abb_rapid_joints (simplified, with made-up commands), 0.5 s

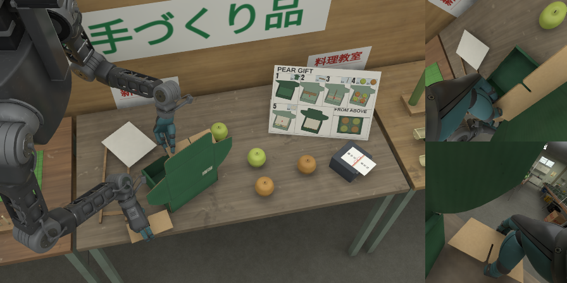R joints -6 20 -60 84 -27 -83 139, 253 -145 831, 11 8 -99, 39 -92 -3, 70, tips 15 6 124, 23 93 125, 6 89 126, -10 43 55. L joints -7 16 -24 112 36 -95 154, 347 66 1034, 24 -78 -58, 54 -40 75, 0, tips 15 -37 124, 24 -50 125, 6 -52 124, -10 -43 55. Torso joints 647. Base. Camera 581 -815 2349, -5 57 -82, 100 4 -4
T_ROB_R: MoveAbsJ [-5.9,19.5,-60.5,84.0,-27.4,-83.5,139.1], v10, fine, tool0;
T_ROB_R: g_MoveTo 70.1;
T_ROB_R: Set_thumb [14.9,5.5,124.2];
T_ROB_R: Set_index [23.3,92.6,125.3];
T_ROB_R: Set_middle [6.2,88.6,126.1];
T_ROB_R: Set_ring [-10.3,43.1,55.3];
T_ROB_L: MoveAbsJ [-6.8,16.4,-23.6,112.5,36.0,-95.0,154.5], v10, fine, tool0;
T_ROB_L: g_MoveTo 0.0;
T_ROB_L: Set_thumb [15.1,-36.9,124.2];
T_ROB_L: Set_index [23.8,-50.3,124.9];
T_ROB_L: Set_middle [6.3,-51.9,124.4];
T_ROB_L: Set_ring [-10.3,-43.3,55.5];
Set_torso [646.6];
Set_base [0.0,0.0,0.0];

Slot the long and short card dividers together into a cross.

T_ROB_R: MoveAbsJ [-5.5,18.5,-60.5,81.0,-27.7,-81.7,139.9], v30, fine, tool0;
T_ROB_R: g_MoveTo 77.8;
T_ROB_R: Set_thumb [14.7,0.7,124.2];
T_ROB_R: Set_index [23.6,97.3,124.9];
T_ROB_R: Set_middle [6.2,93.6,126.1];
T_ROB_R: Set_ring [-10.3,43.1,55.2];
T_ROB_L: Set_thumb [17.0,-46.9,121.2];
T_ROB_L: Set_index [22.5,-45.4,123.0];
T_ROB_L: Set_middle [5.9,-49.7,123.2];
T_ROB_L: Set_ring [-10.3,-43.3,55.4];
Set_base [-0.2,-0.1,0.0];
